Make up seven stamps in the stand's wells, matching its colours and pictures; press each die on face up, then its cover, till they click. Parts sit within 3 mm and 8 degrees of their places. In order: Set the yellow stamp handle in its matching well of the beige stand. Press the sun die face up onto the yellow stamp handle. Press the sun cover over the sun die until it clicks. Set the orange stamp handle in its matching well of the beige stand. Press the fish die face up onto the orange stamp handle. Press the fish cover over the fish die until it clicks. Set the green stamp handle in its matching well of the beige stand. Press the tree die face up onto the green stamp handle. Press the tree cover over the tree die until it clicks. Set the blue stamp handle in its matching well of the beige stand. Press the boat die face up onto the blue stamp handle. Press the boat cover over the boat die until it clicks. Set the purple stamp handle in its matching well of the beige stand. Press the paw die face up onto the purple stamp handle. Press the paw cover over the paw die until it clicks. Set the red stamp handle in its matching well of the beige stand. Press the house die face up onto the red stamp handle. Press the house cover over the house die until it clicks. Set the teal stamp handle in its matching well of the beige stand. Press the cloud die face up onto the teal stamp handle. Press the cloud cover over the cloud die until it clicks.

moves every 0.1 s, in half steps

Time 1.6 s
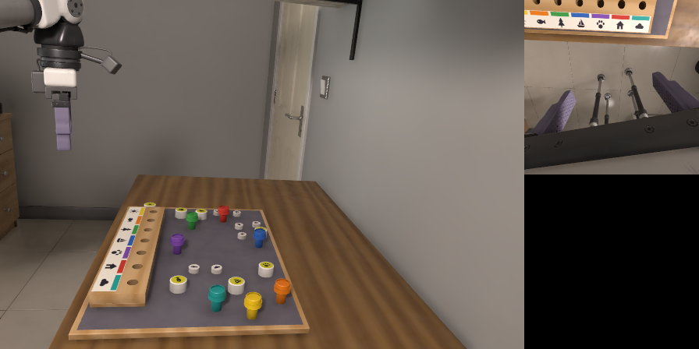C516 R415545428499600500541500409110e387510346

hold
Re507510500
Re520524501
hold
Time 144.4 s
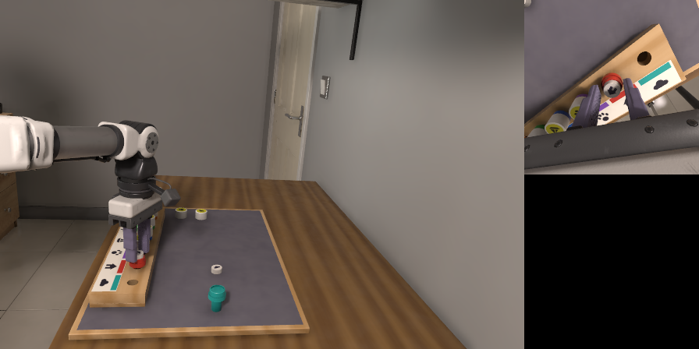C516 R447600427500600500472500404035e408530347

hold
R501498502500500500510
R500486507
R499474520
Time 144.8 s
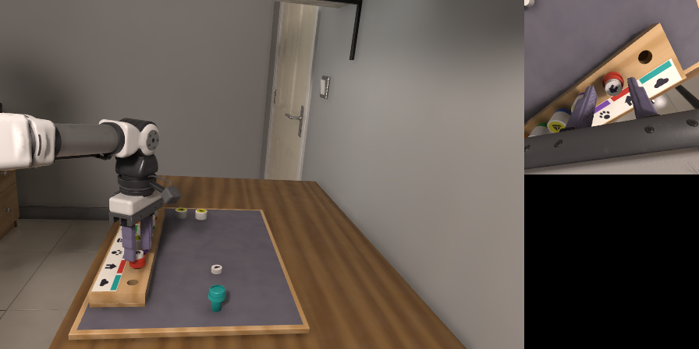C516 R448598428500600500472500404045e409530347

R502468552
R506468584
R506478606
R505488614
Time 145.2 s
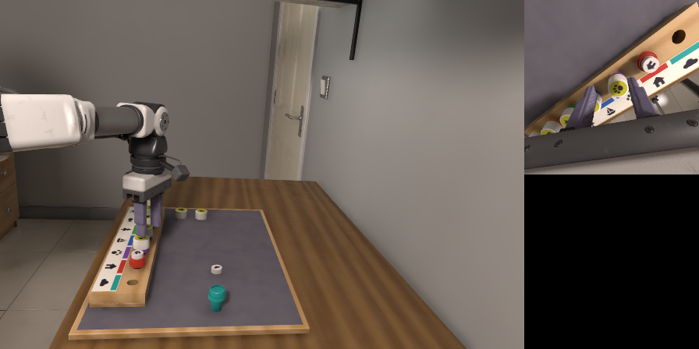C516 R449593445500600500472500404045e420526358

R504496617
R504498617
R506502616
R506504616
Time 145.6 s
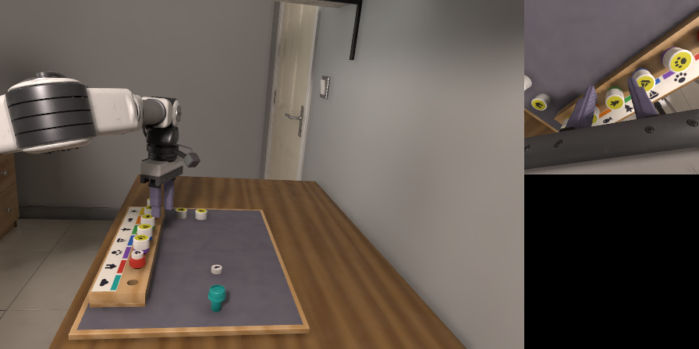C516 R450593469500600499472499404045e436524379

R505510614
R505514614
R505518614
R505520611
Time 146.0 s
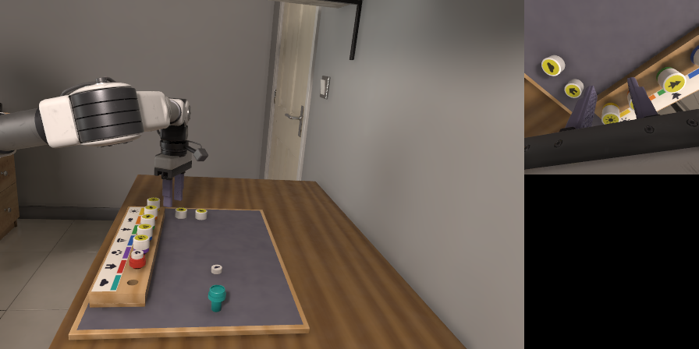C516 R452596493500600499472499404045e445526401

R505520601502500499500
R506516589
R503512564
R502508540
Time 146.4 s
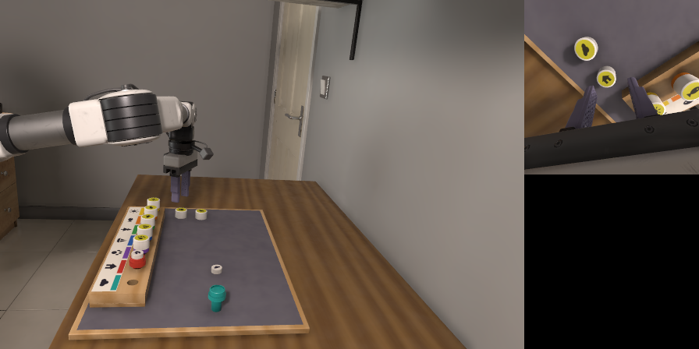C516 R453599509500600499472499404045e448530419

R503504518
hold
hold
hold
hold
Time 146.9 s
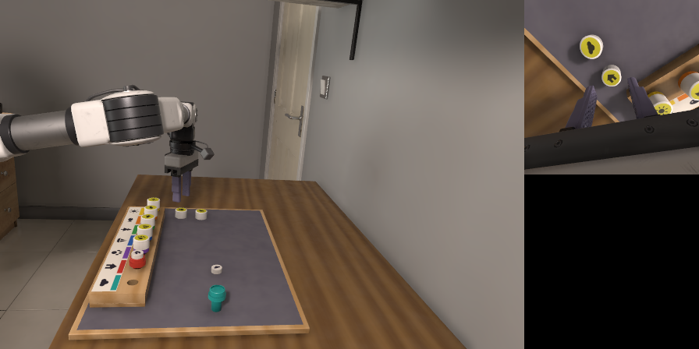C516 R453599510500600500472500404045e448530421

R500512500
R500526500
R500544500
R501552502
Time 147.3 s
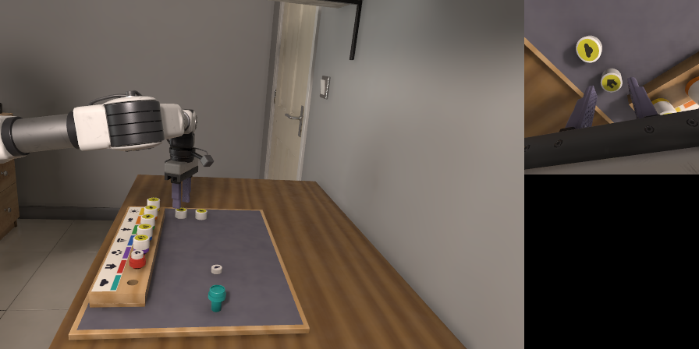C516 R453606510500600500472500404045e449532422

R500546500
R500530500
R500514500
hold
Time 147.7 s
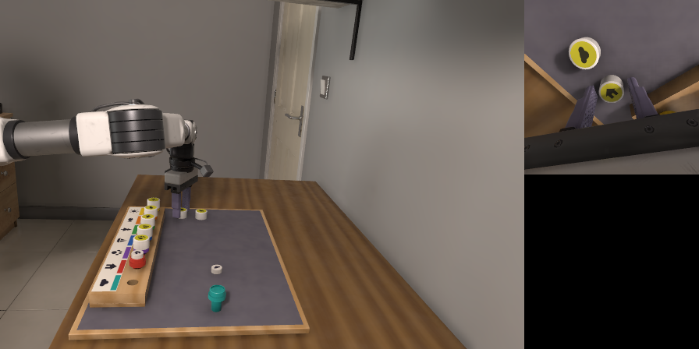C516 R453611510500600500472500404045e449536422

hold
R500500500500500500460
R500500500500500500460
R500500500500500500460
R500500500500500500460
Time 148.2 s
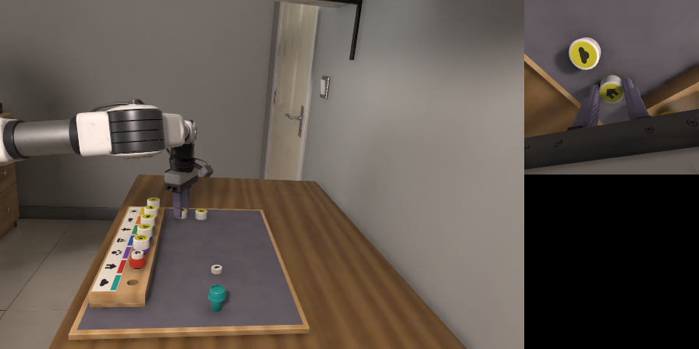C516 R453611510500600500472500404032e449536422

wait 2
R500498500
R499486498
R499468496
R498442480
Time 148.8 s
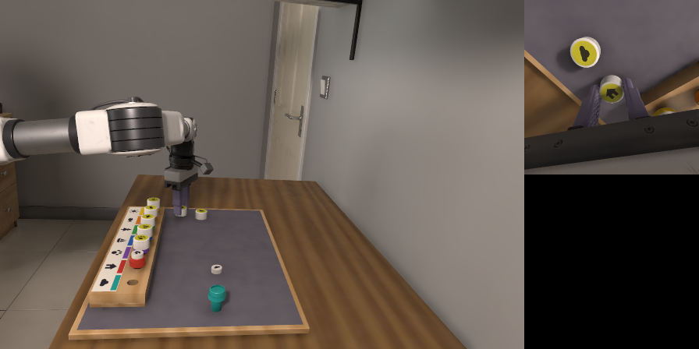C516 R453608510500600500472500404032e449534422

R498424460
R496428432
R497446412
R496470397
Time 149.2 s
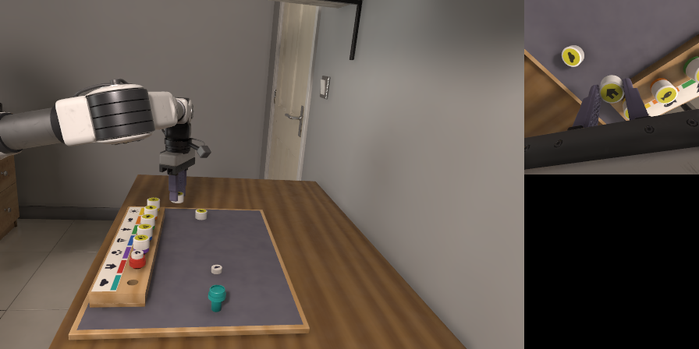C516 R452595498501600500472500404032e446527408

R494486391e472480395
R494496387
R495498389
R495500389
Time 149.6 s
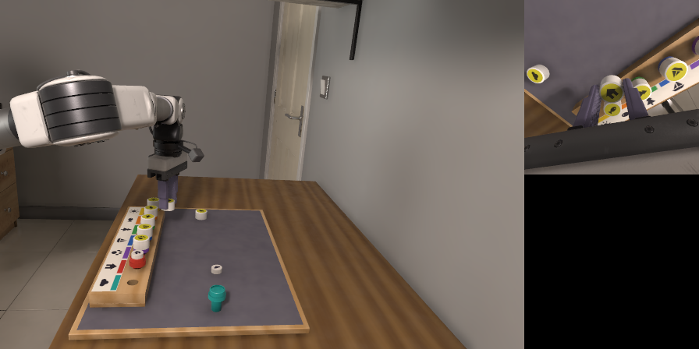C516 R451592475501600500472500404032e439524386

R493502390
R493502390
R495500389
R495500389
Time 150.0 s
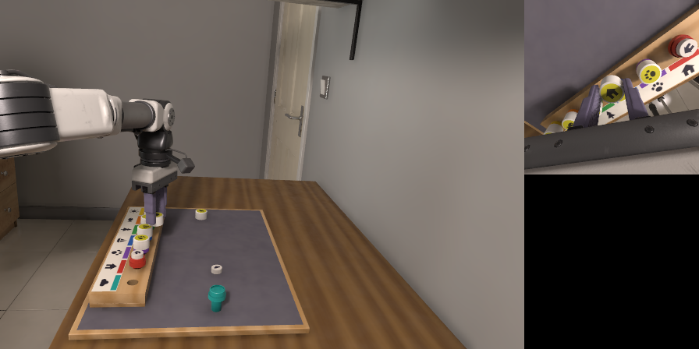C516 R449593455501600500472501404032e427524366

R494500391
R496502400
R496500415
R496500439
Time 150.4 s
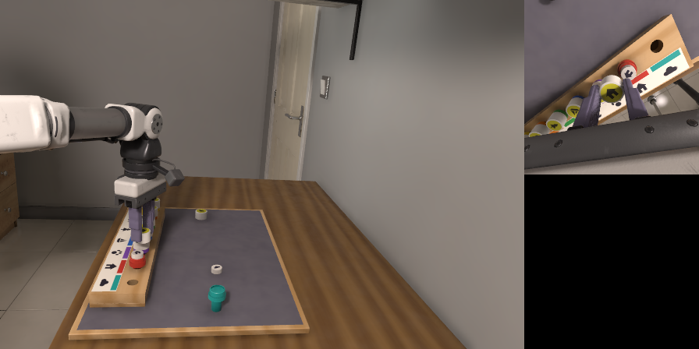C516 R448593432500600501472501404032e411526350

R498500462
R500500483
hold
hold
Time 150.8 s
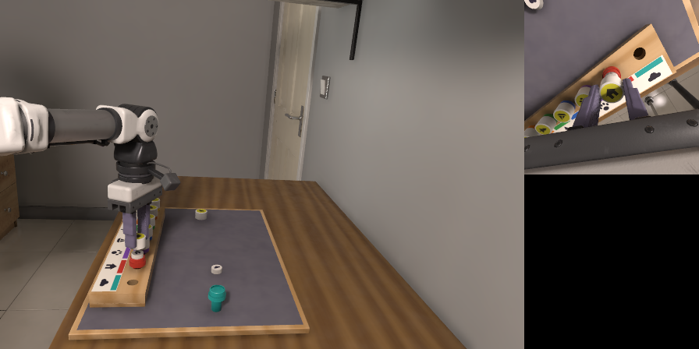C516 R447592427500600500472500404032e407527347

hold
R500514500
R500526500
R501528502
R501520502
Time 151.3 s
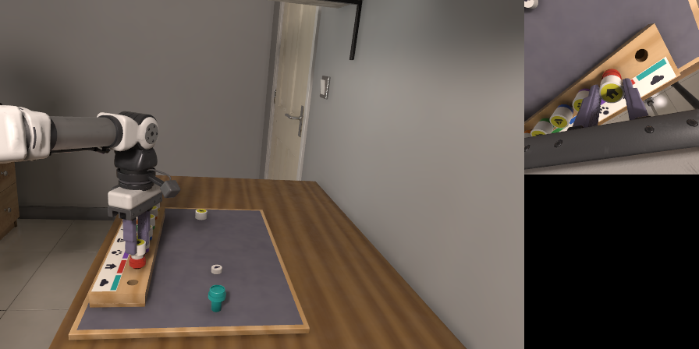C516 R447596427500600500472500404032e408528347

R500514500
R500512500
R500516500
R500520500
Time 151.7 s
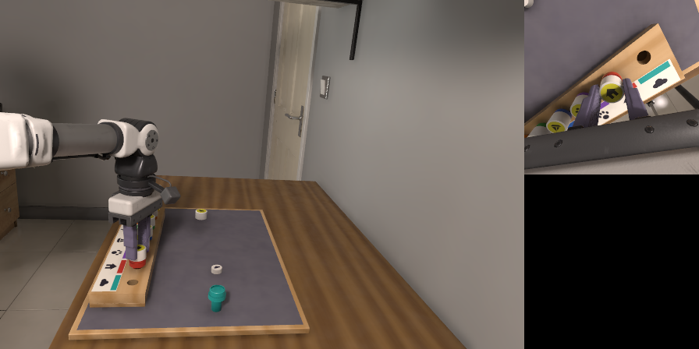C516 R447599427500600500472500404032e408530347

R500522500
R500524500
R500526500
R500524500
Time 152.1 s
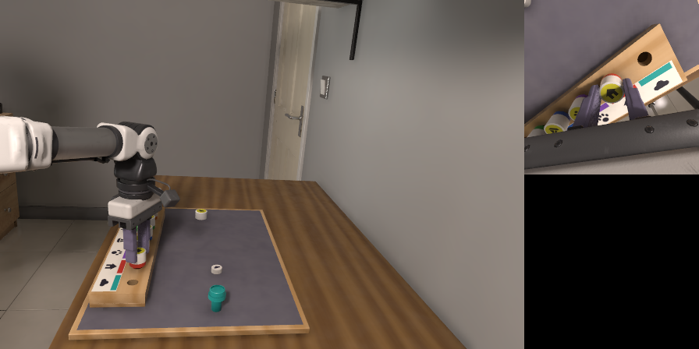C516 R447601427501600500472500404032e409530347

R500516500
R500508500
R500500500
R500492500
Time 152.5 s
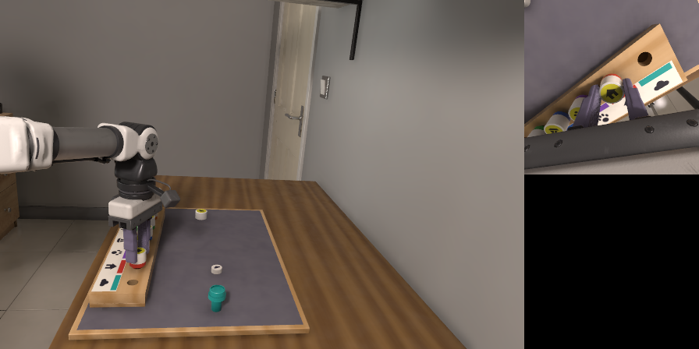C516 R447601427500600500472500404032e408530347

hold
R500494500
hold
hold
R500504500
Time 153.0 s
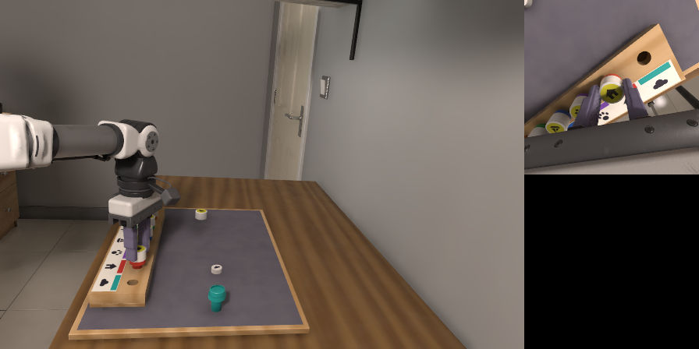C516 R447599427500600500472500404032e408530347

R500508500500500500513
hold
hold
hold
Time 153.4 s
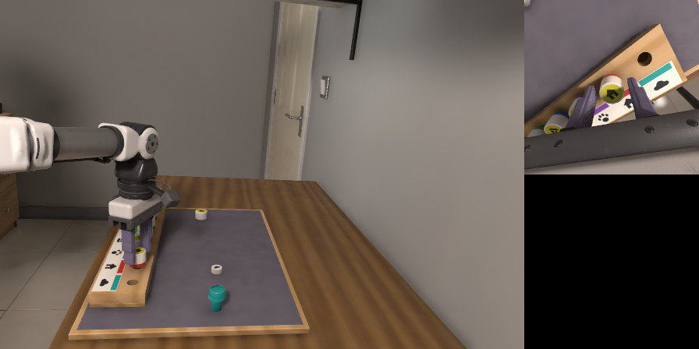C516 R448601427500600500472500404045e408530347

R500498500
R502486499
R511474495
R542472480
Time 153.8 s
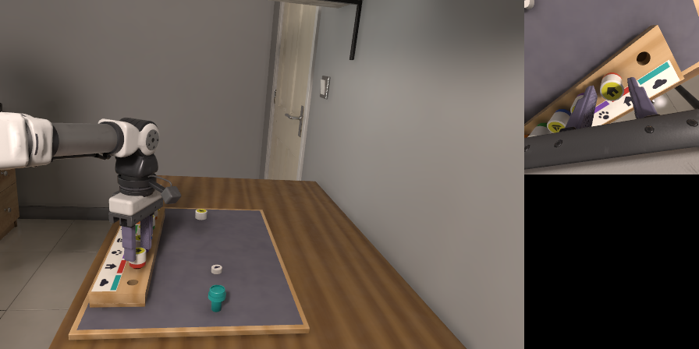C516 R448598427500600500472500404045e408529347

R573482465
R594494456
R601504453
R603510452
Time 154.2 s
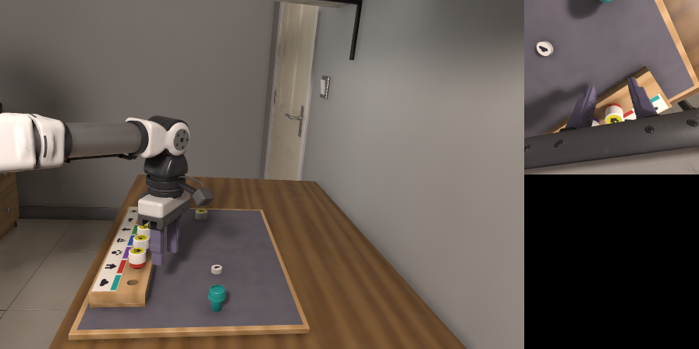C516 R463596420500600501472501404045e410531348

R603512452
R594510456
R581508462
R558506474499500498500
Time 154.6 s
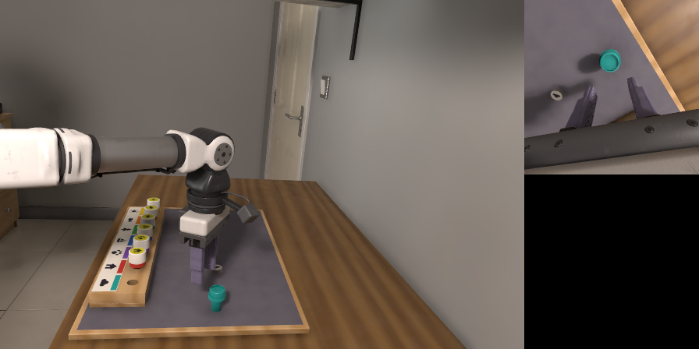C516 R484598409499600501472501404045e416534351

R537504483
R516502491
hold
R500500500
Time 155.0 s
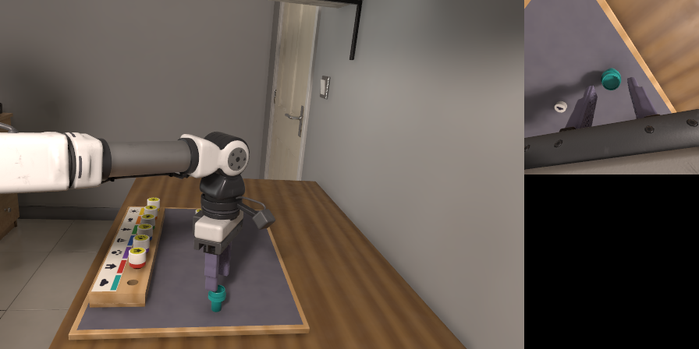C516 R489598407500600500472500404045e417535353

hold
R500502500
R500510500
R500518500
R501530502
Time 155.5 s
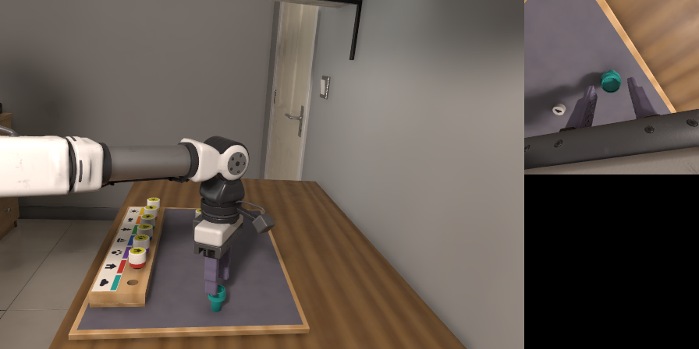C516 R489601407500600500472500404045e418536352

R501538502
R500534500
R498522501
hold
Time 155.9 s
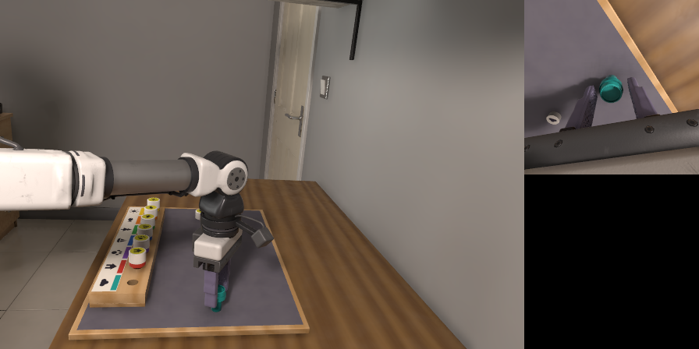C516 R489607407500600500472500404045e418539352

R500502500
hold
R502500499500500500460
R500500500500500500460
R500500500500500500460
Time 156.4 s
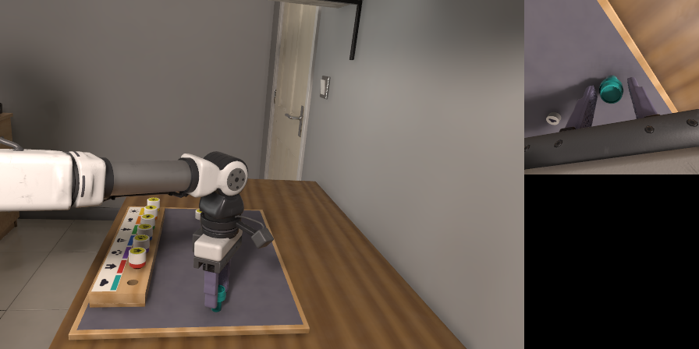C516 R489607407500600500472500404045e418539352

hold
R500500500500500500460
hold
R498492501
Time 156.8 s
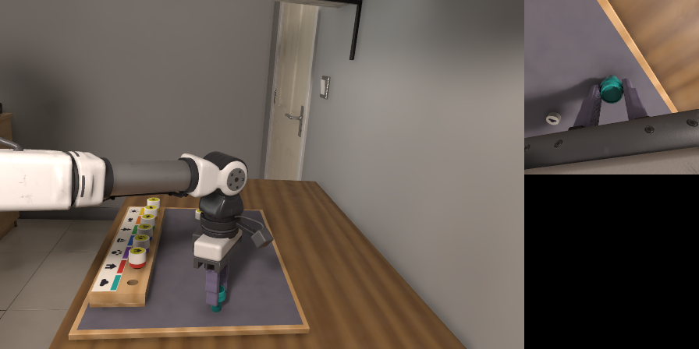C516 R489607407500600500472500404030e418539352

R498476501
R488452501
R471426504
R443422506
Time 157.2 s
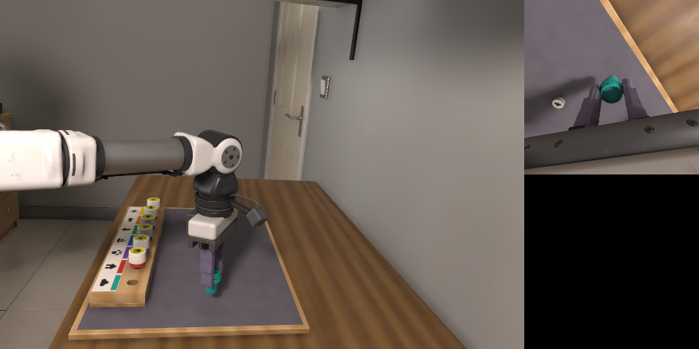C516 R485596408500600500473500404030e416534351

R416436510
R399462513
R390484514
R390496514
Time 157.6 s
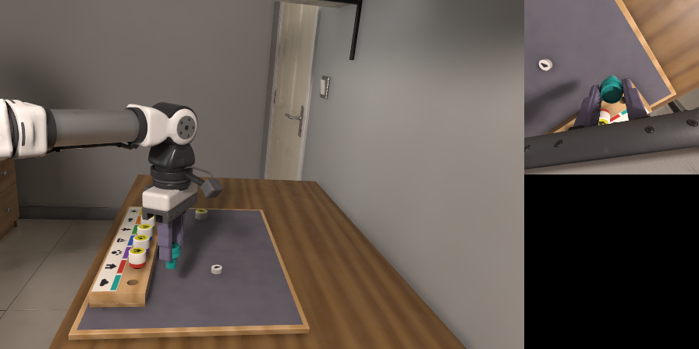C516 R465588410501600500473500404030e405527345

R399502513
R419502510
R446502506
R471502504
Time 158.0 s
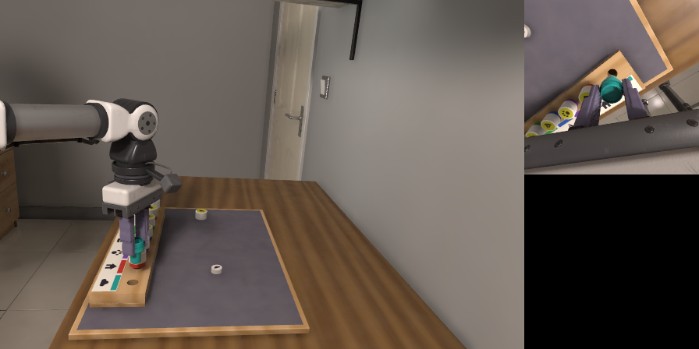C516 R450589412501600500472500404030e396526341

hold
R497500502
R500500500
hold
R500512500
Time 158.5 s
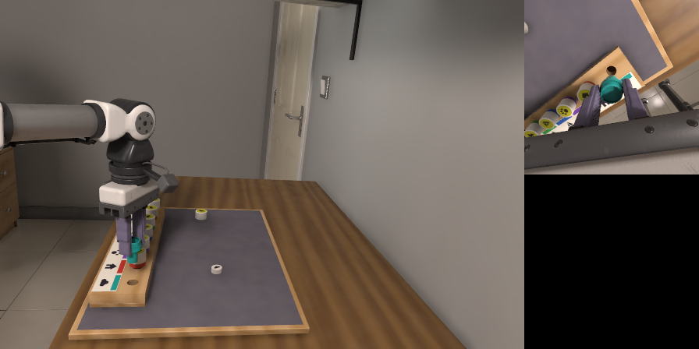C516 R449589413500600500472500404030e395526341

R501532502
R501546502
R501548502
R498540501
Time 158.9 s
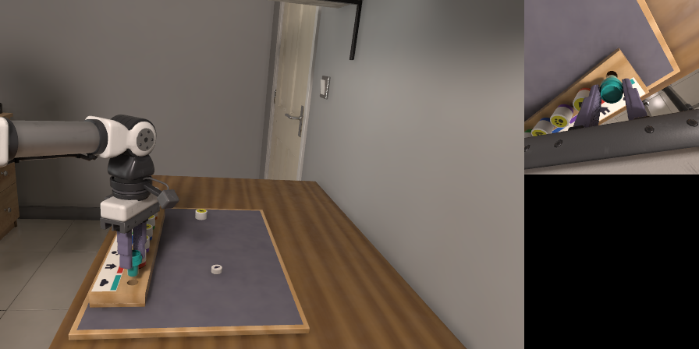C516 R449596413500600500472500404030e397530341

R498528501
R500522500
R499524498
R500524500
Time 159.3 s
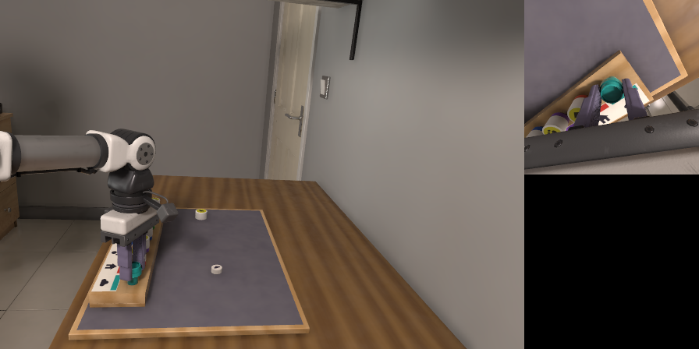C516 R449602413500600500472500404030e397532340

R500520500
R500512500
hold
hold
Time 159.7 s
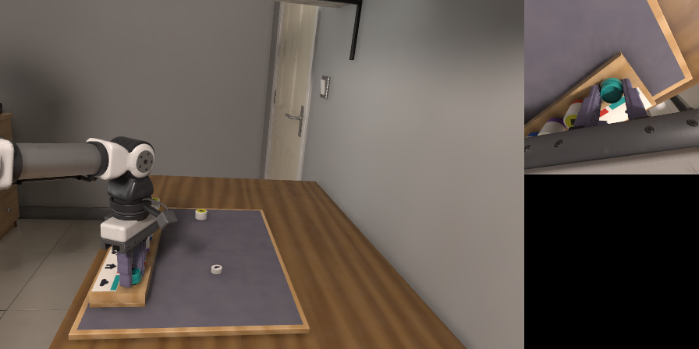C516 R449605413500600500472500404030e398534340

R500502500500500500514
hold
hold
hold
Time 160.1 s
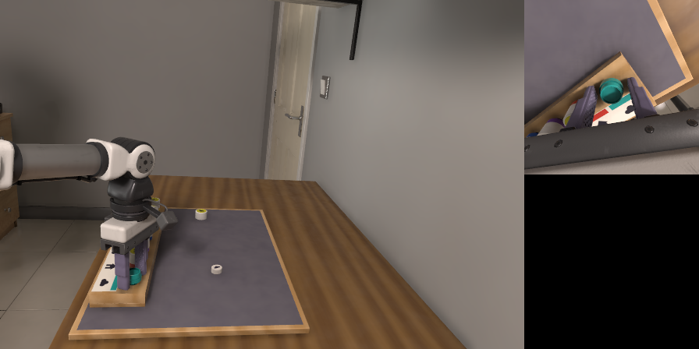C516 R449605413500600500473500404044e398534340

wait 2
R502490499
R500476500
R516466513500500500490
R544468535
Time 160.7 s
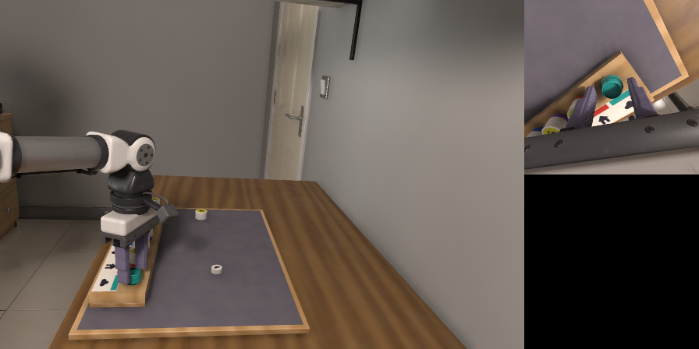C516 R450601414500600500472500404044e398532341

R572478554
R585490565
R590498569
R591502570
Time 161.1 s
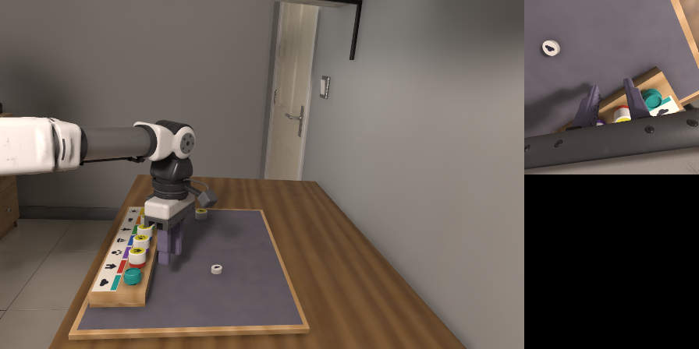C516 R467598426500600500473500404034e416531352

R587504568
R580504561
R562504547
R541504530
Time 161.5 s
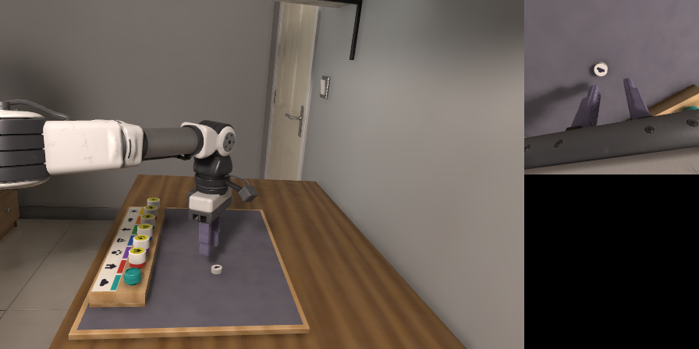C516 R483599438499600500473500404034e430533366

R522504517
R510502507
hold
hold
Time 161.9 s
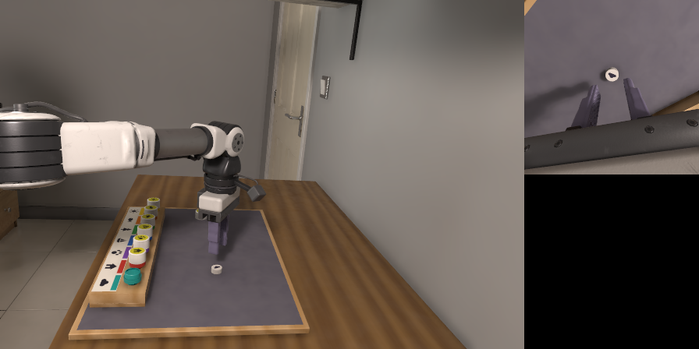C516 R486599440500600500473500404034e432534368

hold
hold
R499512498
R499528498
R500548500
